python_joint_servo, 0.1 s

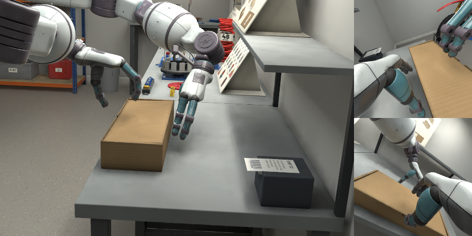R joints 111 34 -101 131 19 -94 102, 633 2 874, 31 -1 -95, 95 -3 31, 74, tips 22 11 153, 30 106 155, 6 106 155. L joints 115 22 -104 60 135 -65 -59, 809 8 800, -29 0 -96, -4 100 1, 119, tips 21 14 152, 30 -129 154, 6 -130 154. Torso joints 390. Base. Camera 848 -1324 1221, -3 96 -29, 100 5 4
right.servo_j([1.932, 0.598, -1.764, 2.292, 0.332, -1.649, 1.775])
right.gripper.move(0.074)
right.move_thumb(0.022, 0.011, 0.153)
right.move_index(0.030, 0.106, 0.155)
right.move_middle(0.006, 0.106, 0.155)
left.servo_j([2.000, 0.379, -1.818, 1.041, 2.356, -1.137, -1.038])
left.gripper.move(0.119)
left.move_thumb(0.021, 0.014, 0.152)
left.move_index(0.030, -0.129, 0.154)
left.move_middle(0.006, -0.130, 0.154)
torso.move(0.390)
base.move(0.000, 0.000, 0.000)

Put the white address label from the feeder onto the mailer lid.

right.gripper.move(0.076)
right.move_thumb(0.021, 0.001, 0.154)
right.move_index(0.026, 0.116, 0.156)
right.move_middle(0.006, 0.080, 0.141)
left.move_thumb(0.022, 0.015, 0.151)
left.move_index(0.030, -0.130, 0.154)
